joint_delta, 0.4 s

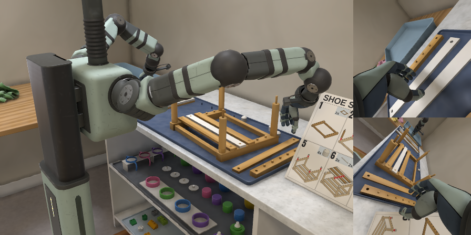R joints 148 59 21 70 56 -63 -136, 465 -450 176, 0 1 -100, 44 90 1, 41, tips 12 12 105, 18 66 106, 3 66 105, -11 67 102. L joints 127 27 16 87 64 -7 41, 520 451 71, 4 1 -100, -7 -100 -1, 37, tips 12 -14 104, 18 -64 105, 3 -64 105, -11 -65 102. Torso joints 676. Base. Camera -428 -1072 634, 55 75 -38, 80 -60 -2

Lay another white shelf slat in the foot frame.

R500500500500500500500499t500500500i500500500m500500500 L468519479442480490484500t500500500i500500500m500500500r500500500 B500500500
